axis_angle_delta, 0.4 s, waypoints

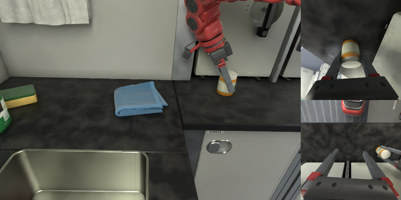R 617 4 177, 0 0 -100, 0 100 0, 80. L 659 197 34, 0 -50 -87, 100 0 0, 51. Camera 58 408 324, 85 6 -53, 9 -100 3

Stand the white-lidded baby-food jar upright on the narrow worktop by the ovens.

right position: 0.0 0.0 0.0; rotation: 0.74 0.45 0.50 0.1
left position: 0.0 0.0 -0.2; rotation: 0.94 0.33 -0.02 0.2; gripper: 8.0
